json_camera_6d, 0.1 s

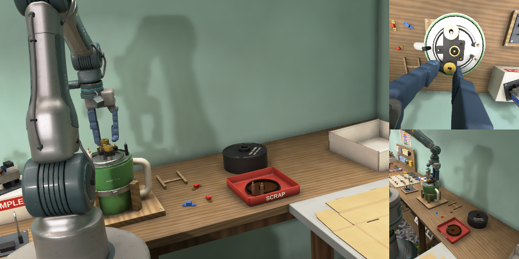R -276 31 1497, 10 95 30, -99 13 -7, 32. Camera 681, -10 -95 -31
{"arm": {"position": [-0.276, 0.031, 1.497], "rotation": [0.101, 0.290, -0.952, -0.990, 0.126, -0.067], "gripper": 0.032}}

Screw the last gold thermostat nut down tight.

{"arm": {"position": [-0.276, 0.031, 1.497], "rotation": [0.118, 0.287, -0.951, -0.988, 0.132, -0.083], "gripper": 0.038}}
